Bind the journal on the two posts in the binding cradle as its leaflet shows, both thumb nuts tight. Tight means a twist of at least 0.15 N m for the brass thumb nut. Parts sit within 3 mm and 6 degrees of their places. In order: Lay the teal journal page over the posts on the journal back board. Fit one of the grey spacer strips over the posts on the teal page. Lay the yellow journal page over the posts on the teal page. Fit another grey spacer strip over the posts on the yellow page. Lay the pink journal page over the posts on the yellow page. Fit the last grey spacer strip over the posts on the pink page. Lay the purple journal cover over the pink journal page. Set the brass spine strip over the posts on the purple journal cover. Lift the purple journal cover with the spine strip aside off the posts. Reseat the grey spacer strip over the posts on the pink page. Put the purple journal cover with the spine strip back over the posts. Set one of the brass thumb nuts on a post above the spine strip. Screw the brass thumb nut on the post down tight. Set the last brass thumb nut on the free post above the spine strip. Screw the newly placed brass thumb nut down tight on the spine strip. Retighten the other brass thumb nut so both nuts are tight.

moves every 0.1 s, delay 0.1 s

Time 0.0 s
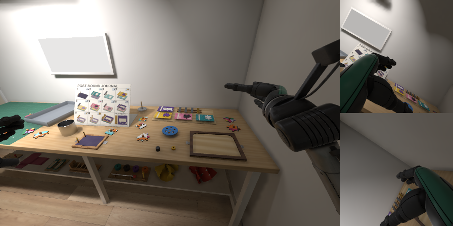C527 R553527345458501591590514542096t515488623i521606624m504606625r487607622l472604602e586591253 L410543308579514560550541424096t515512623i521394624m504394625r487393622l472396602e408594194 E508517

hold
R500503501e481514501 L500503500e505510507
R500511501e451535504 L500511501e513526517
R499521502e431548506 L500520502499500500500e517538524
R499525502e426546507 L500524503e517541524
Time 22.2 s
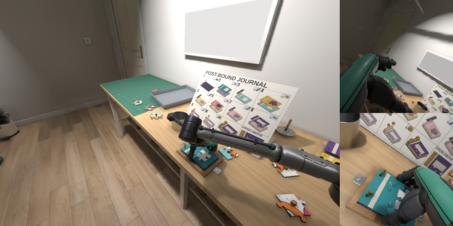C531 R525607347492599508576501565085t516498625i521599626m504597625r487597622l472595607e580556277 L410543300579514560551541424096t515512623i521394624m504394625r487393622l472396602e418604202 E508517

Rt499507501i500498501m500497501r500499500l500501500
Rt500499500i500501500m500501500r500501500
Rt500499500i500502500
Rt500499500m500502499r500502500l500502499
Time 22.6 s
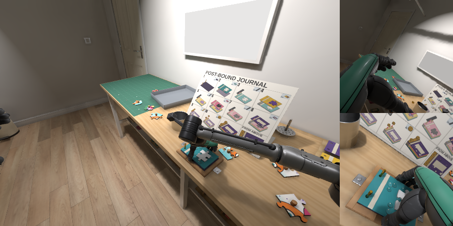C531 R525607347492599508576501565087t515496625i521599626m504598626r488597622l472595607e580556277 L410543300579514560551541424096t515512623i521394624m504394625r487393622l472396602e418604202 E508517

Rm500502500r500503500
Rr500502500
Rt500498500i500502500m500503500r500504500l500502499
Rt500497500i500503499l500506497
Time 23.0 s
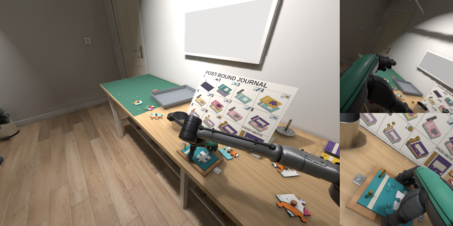C531 R525607347492599508576501565090t515495625i521601626m504600625r488600622l472597606e580556277 L410543301579514560551541424096t515512623i521394624m504394625r487393622l472396602e418604202 E508517

Rt500497500i500502500l500505498
Ri500501500
Rt500499500
R499499499
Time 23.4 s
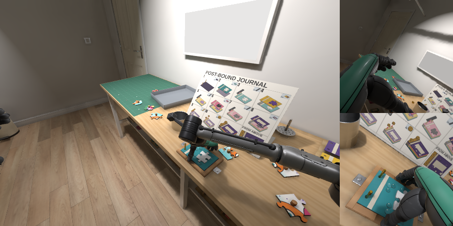C531 R525607347492599508576501565095t515492624i521602625m504602625r487603622l472601604e580556277 L410543301579514560551541424096t515512623i521394624m504394625r487393622l472396602e418604202 E508517

R499490500
R500478500
R502463500
R506454498500500499500
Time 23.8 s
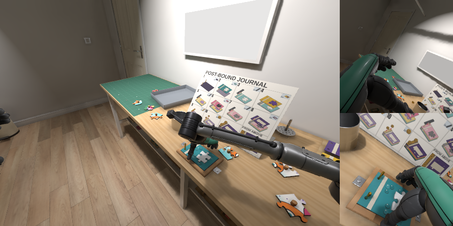C531 R525602347492599508576501565096t515491624i521603625m504602625r487603622l472601604e580555277 L410543300579514560551541424096t515512623i521394624m504394625r487393622l472396602e418604202 E508517

R520458492502500498500e519480495
R536470485503501497500
R547485480504501497500
R552494478505501496500
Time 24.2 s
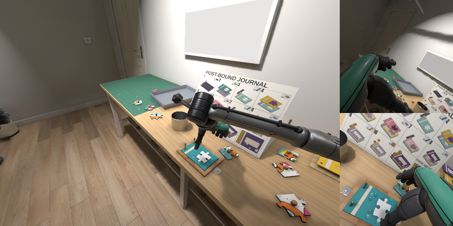C531 R533586344495599511576497565096t515491624i521603625m504602625r488603622l472601604e588548275 L410543300579514560551541424096t515512623i521394624m504394625r487393622l472396602e418604202 E508517

R553499477505501495500e544498466
R553500477505502496500e541496463
R553500477505502496500e538496460
R553500478504501496500e535497456
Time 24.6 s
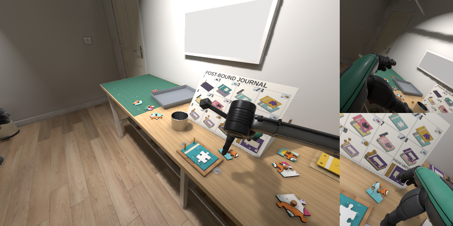C531 R555585336501598519577487563096t515491624i521603625m504602625r488603622l472601604e606547261 L409543300579514560551541424096t515512623i521394624m504394625r487393622l472396602e418604202 E508517

R553499478504501496500e531496453
R553499478505502496500e528495450
R552500477505502495500e524495448
R552500477505502495500
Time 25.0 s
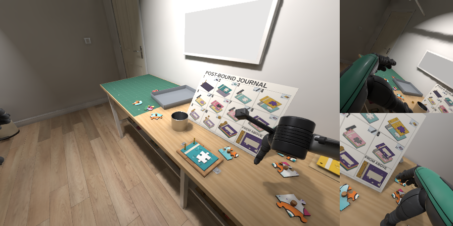C531 R577585327507596527577478560096t515491624i521603625m504602625r488603622l472601604e620546242 L410543301579514560551541424096t515512623i521394624m504394625r487393622l472396602e418605202 E508517

R553499478505502496500
R553500479505501497500
R554500481503501497500
R554500483502502498500
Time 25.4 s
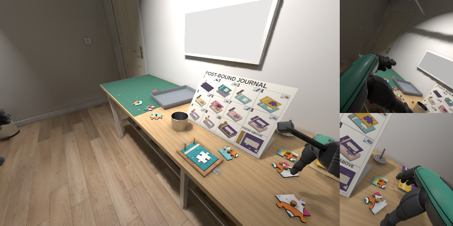C531 R600585318513593533577469556096t515491624i521603625m504602625r488603622l472601604e626543219 L410543301579514560551541424096t515512623i521394624m504394625r487393622l472396602e418605202 E508517

R556500486500502499500
R557499489498502500500
R557499492496502502500
R557499494495502503500e498499485
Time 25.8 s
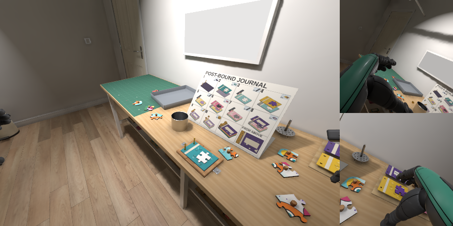C531 R624585312515593533577468555096t515491624i521603625m504602625r488603622l472601604e626539202 L410543301579514560551541424096t515512623i521394624m504394625r487393622l472396602e418605202 E508517

R558500496493502503500
R559500498492502504500
R558499500492501504500
R558499499492501504500
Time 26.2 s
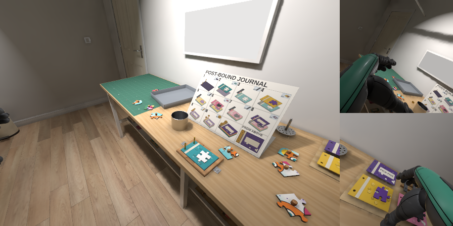C531 R648584310511597523580477555096t515491624i521603625m504602625r488603622l472601604e626538198 L410542300579514560551541424096t515512623i521394624m504394625r487393622l472396602e418604202 E508517

R558499499492502504500
R558500499492502504500
R558500500492502504500
R558501499492502503500
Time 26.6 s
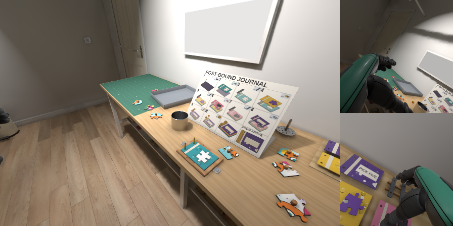C531 R672584309505599512582490556096t515491624i521603625m504602625r488603622l472601604e627539207 L410542300579514560551541424096t515512623i521394624m504394625r487393622l472396602e418604202 E508517

R554511499492502503500e497504544
R547523500493501502500
R532528500496501501500
R515532499
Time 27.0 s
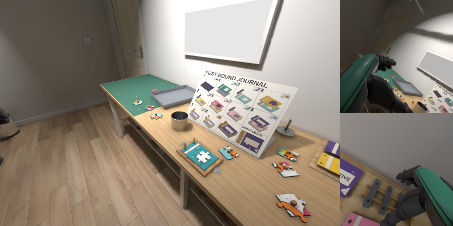C531 R694589309499600501583501555096t515491624i521603625m504602625r488603622l472601604e625542225 L410542300579514560551541424096t515512623i521394624m504394625r487393622l472396602e418604202 E508517

R505524500499501499500
R501516500
R500508500
hold
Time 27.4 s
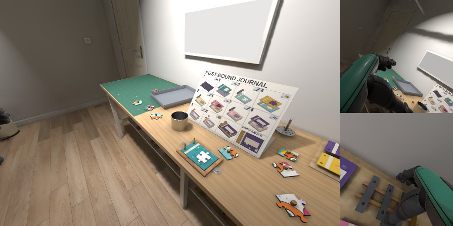C531 R698599308498600499584502554096t515491624i521603625m504602625r488603622l472601604e624545231 L409543300579514560551541424096t515512623i521394624m504394625r487393622l472396602e418604202 E508517

hold
hold
R499507498501500500500
R498515495502499499500
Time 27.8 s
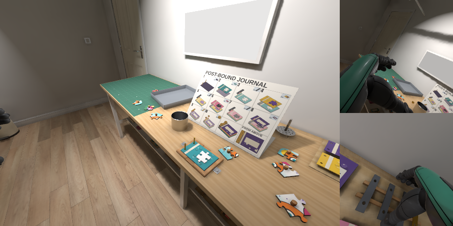C531 R698600308499600499584502554096t515491624i521603625m504602625r488603622l472601604e624545231 L410543301579514560551541424096t515512623i521394624m504394625r487393622l472396602e418604202 E508517

R498517495502499499500
R500512498
R500506500
hold
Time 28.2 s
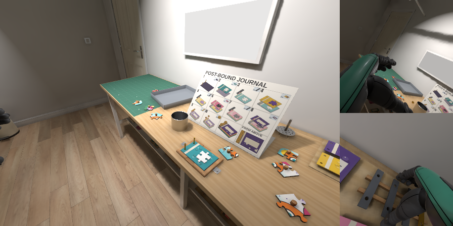C531 R698607307500600501584500555096t515491624i521603625m504602625r488603622l472601604e624547228 L410543301579514560551541424096t515512623i521394624m504394625r487393622l472396602e418605202 E508517

hold
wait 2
Rt500503500i500497500m500497500r500498500l500497501
Rt500509500i500492500m500491500r500492500l500496502
Rt500506501i500496500m500499500r500494500
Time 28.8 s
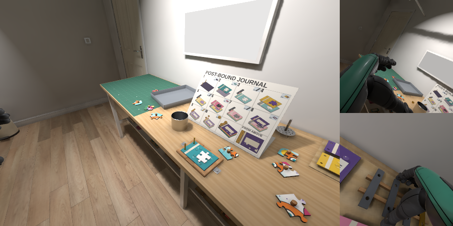C531 R698607307500600501584500555093t515492624i521600626m504601625r488602622l473598606e624547228 L410543301579514560551541424096t515512623i521394624m504394625r487393622l472396602e418604202 E508517

Rt500505501i500499501m500500501r500495500
Rt500508502i500495502m500500501
Rt500512502i500492502m500497500
hold
